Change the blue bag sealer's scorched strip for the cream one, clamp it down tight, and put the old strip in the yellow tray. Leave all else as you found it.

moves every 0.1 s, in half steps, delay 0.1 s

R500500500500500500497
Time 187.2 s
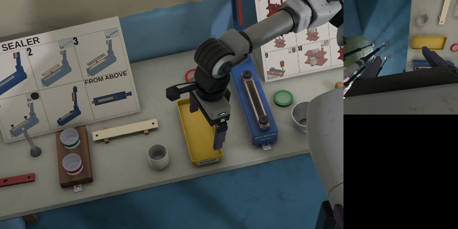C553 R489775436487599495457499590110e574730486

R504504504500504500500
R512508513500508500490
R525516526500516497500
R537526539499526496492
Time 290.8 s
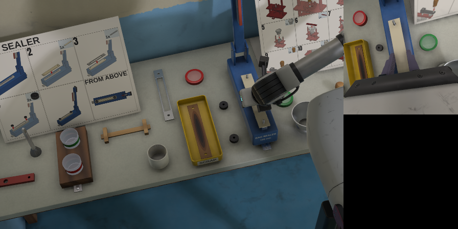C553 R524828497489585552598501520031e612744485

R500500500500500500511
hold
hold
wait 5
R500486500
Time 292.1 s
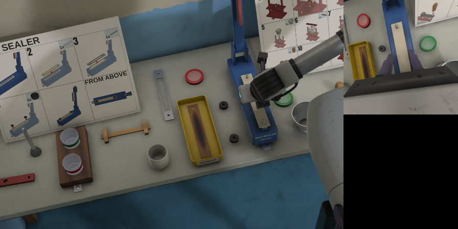C553 R521824498489585552598501519042e611742485

R399496534e405508520
R395500535
R396498537500500500500
R396500537
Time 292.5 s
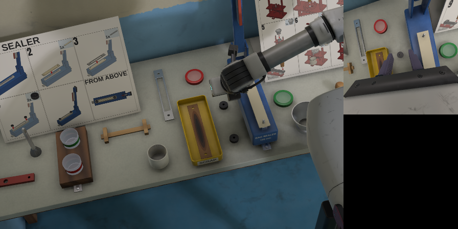C553 R499823505490585551598500519042e588745490

R395500535
R393500536
R394500538
R396506537
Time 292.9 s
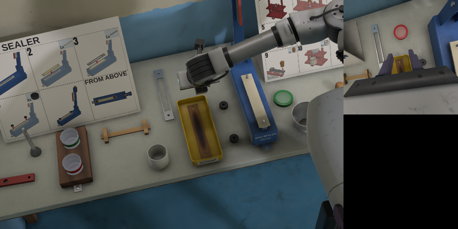C553 R480823512490585551598500519042e573748490

R400518535
R419542527500498500500
R444562521
R468562512
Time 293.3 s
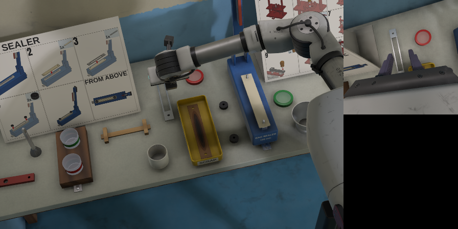C553 R458828519490586551598499520042e551758485

R485546508
R497524503
hold
hold
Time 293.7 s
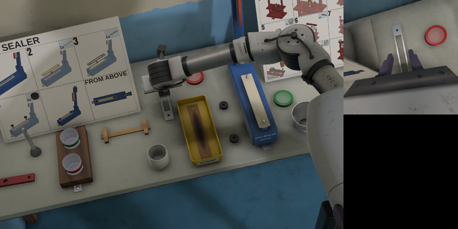C553 R455836520490585551598500520042e548762484

R500500500
R500502500
R500514500
R501528501
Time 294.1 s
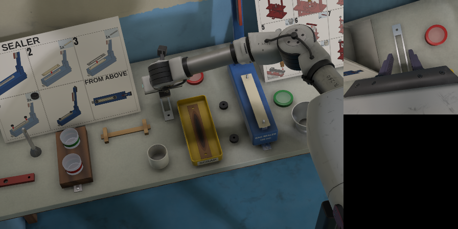C553 R455837520490585551598500520042e549762484

R501532501
R500528500
R500516500
hold
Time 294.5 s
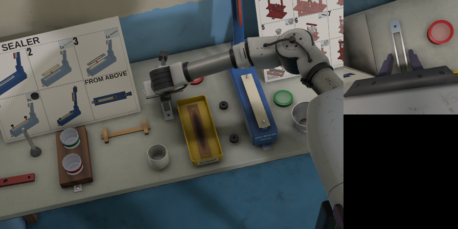C553 R455843520490585551598500520042e548765484

hold
R500500500500500500460
R500500500500500500460
R500500500500500500460
hold
R500500500500500500472
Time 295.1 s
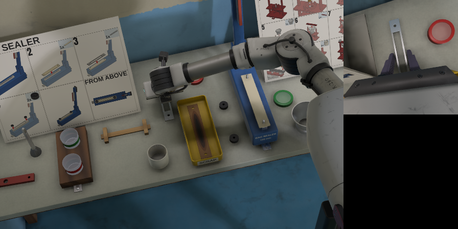C553 R455843520490585551598500520028e548765484

hold
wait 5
R500490500
R501474499
R509448498
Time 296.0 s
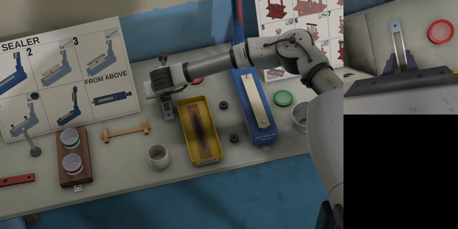C553 R455842520490585551598500520027e548765484

R519426494
R529410490
R541408485e546434513
R559422479
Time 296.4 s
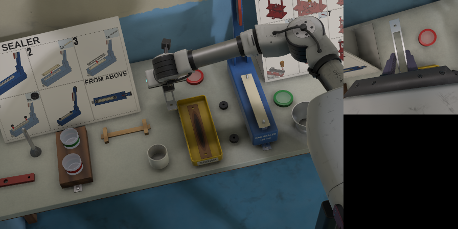C553 R461824518489585551598500520027e556753487

R581444473
R594468470
R600488467
R603500465
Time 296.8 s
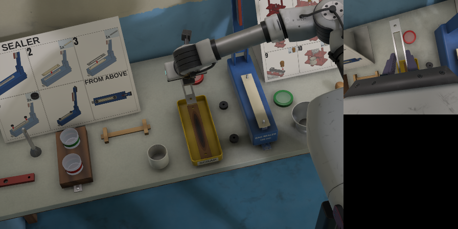C553 R479816512489585551598500520027e574745489

R604502463500502500500
R603500465
R603500465
R603500465
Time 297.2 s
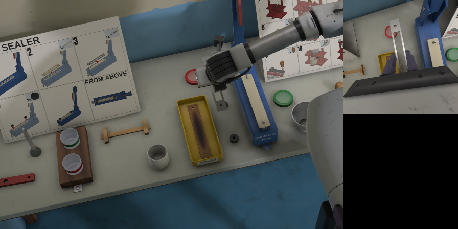C553 R500816505489585552598501520027e593741489

R603500465
R597504467
R585508469e575484476
R558516481
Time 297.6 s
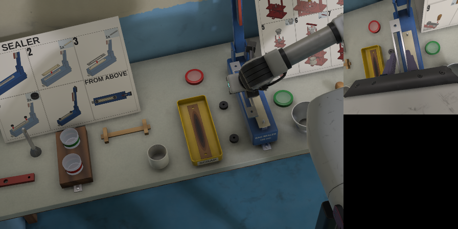C553 R520817498489585552598501520027e611738484

R529522490
R509518495
hold
R500498500
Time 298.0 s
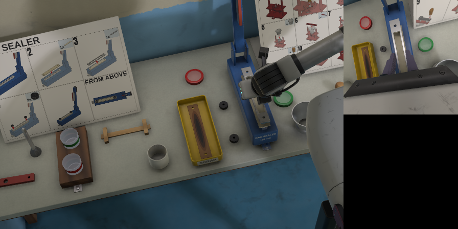C553 R524820497490585551598500519027e614739484

hold
hold
R500500500
R500502500
R500506500
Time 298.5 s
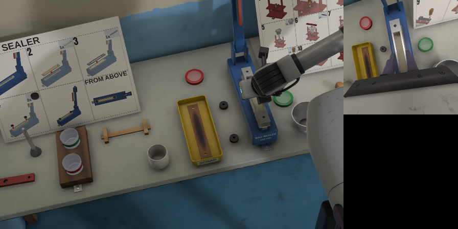C553 R524820497490585551598500519027e614739484

R500510500
R500510500
R500510500
R500512500
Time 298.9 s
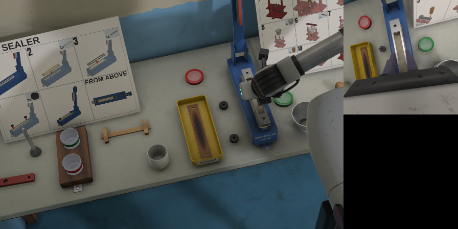C553 R524822497489585551598500519027e614740484

R500514500
R500516500
R501512499
R501506499
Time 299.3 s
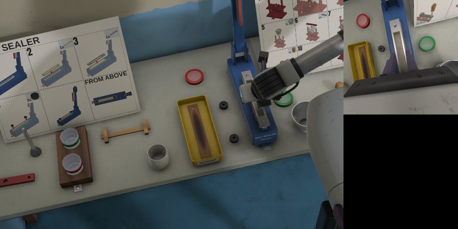C553 R524825497489585551598500520027e613742485

hold
R500500500
hold
R500500500501500499511
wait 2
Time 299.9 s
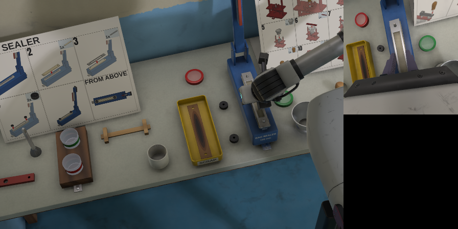C553 R524825497490585551598500520027e613743485

hold
hold
hold
R500486500
R497474500497498500500
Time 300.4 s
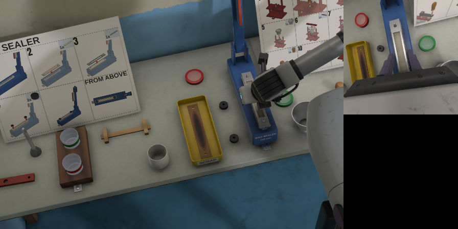C553 R524825497490585552598500520038e612743485

R489472502493490495500
R480480507491480492500
R470490511486472491500
R462496512485470489500
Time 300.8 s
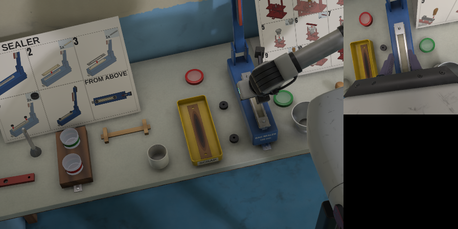C553 R522821498489587548596498526038e613739484

R461500513484470488500
R461502513484470488500
R461502513484470488500
R462504512485470489503
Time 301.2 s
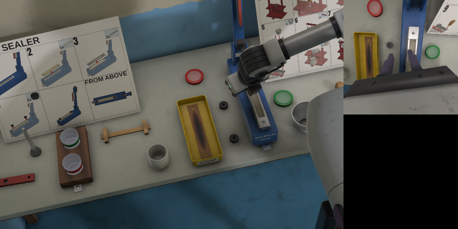C553 R514820500488593534588494547038e608738485

R467508511485470489500
R468512510485470489500
R473518508484468488500
R477522507484468488500
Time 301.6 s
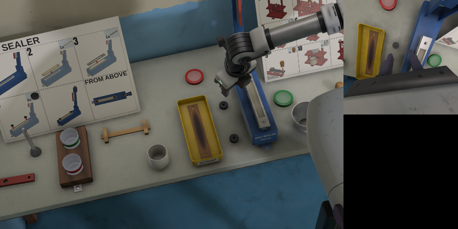C553 R507822502490597521575494565041e600741488

R483530505485470489500
R486534502485470489500
R490538501485472489500
R491536502486476491500
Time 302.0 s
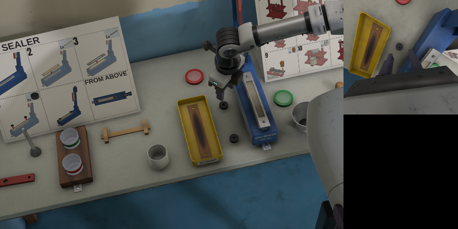C553 R503828503495600508558497581041e593747490

R494530502491482492500
R499522501496488496500
R499514499
R500506500
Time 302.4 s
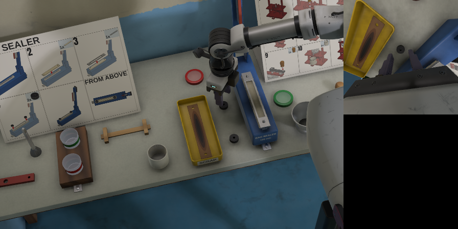C553 R501834504500600500546500589041e588752491

R500500500500500500500
hold
R500500500
R501508501500496500500
R501518501500490500496
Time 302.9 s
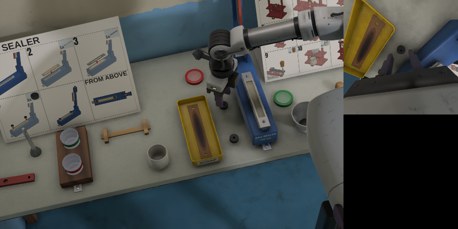C553 R501835504500600500545500589041e588752491

R500530500500482500500
R500536500500478500494
R500534500500480500500
R500524500500484500500
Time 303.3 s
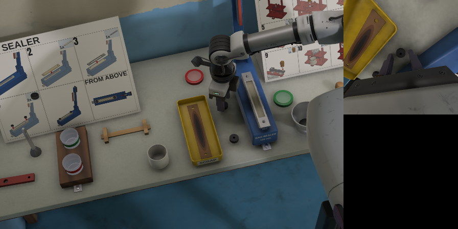C553 R502841504500600500534500594037e588755491

R499512499
hold
hold
R500500500500500500465
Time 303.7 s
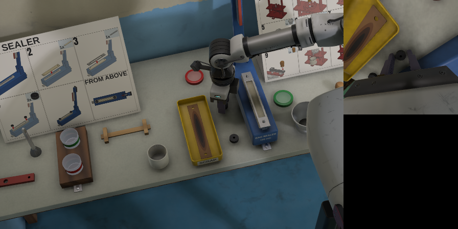C553 R501844504500600500529500596035e587757491

hold
hold
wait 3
R500490500
R501478501500498500500
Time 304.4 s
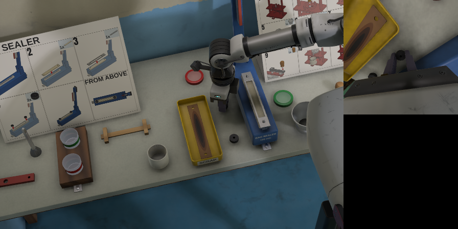C553 R501844504500600500529500596024e587757491

R505452503500488500500
R511430506500476500500
R516410512500468500500
R522406515500462500500
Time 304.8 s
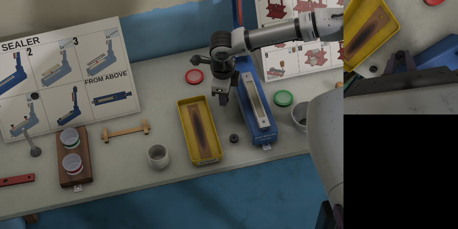C553 R502835504500600500520500598024e589752491

R534418523500460500500
R546440531499460499500
R561468542499464499500
R568492546500466500500
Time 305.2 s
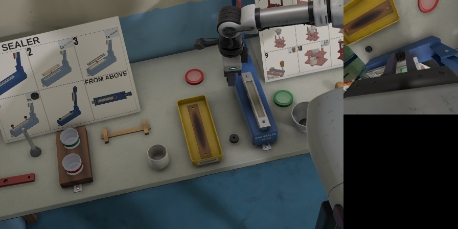C553 R509818509500600500492500600024e597744489

R550512535500476500500
R527522519501486499500
R509518508501494499500
hold
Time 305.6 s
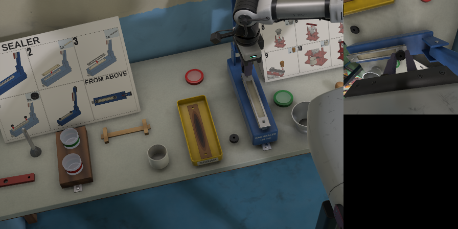C553 R519819516500600500475500597024e605745488

hold
hold
R499506499
R499512499
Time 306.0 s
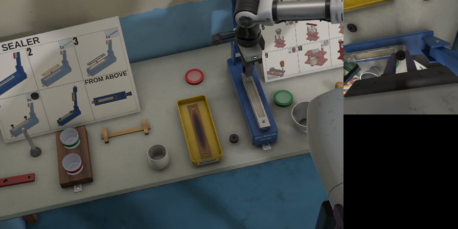C553 R520819516500600500474500597024e605746488

R501514499
R501510501
R500510500
R500510500
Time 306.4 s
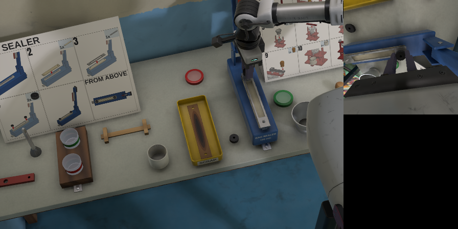C553 R520822516500600500474500597024e605747488

R500510500
R500510500
hold
hold
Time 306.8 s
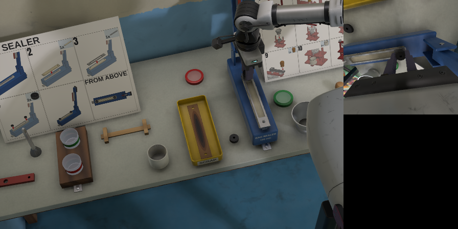C553 R520824517500600500474500597024e605748488

R500504497500532500500
R500504497499568501500
R500504497499584501500
R500504497499586501500
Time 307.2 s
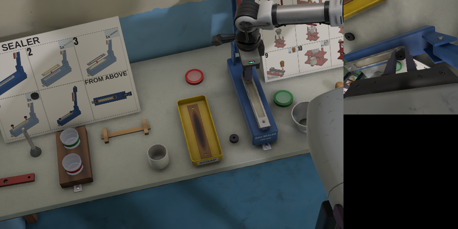C553 R520824517500600500496500600024e605747488

R500504497499586499500
R500504497499582499510
R500504497497554500508
hold
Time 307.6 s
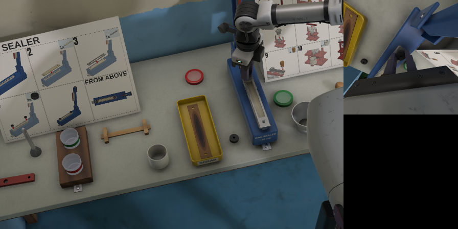C553 R520824517500600500553499585024e604745488

hold
R500500500500500500500
hold
R499500501500492500500
